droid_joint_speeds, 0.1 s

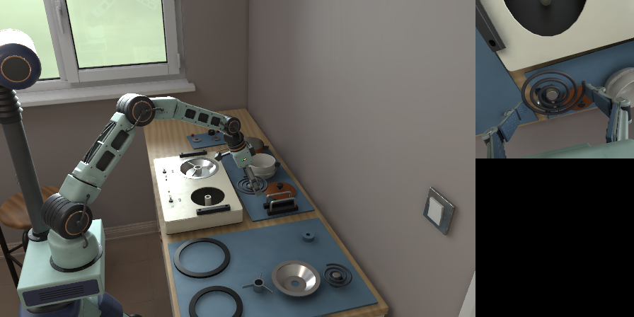R joints -36 44 -16 76 4 43 23, 661 258 117, 34 0 -94, 0 100 0, 128. Torso joints 352. Base. Camera 253 -1064 1009, 22 84 -49, 97 -25 0

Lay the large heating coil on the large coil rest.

[-0.48, -0.06, -0.10, 0.09, -0.10, 0.05, 0.46, 0.14, 0.000, 0.000, 0.000, 0.00]
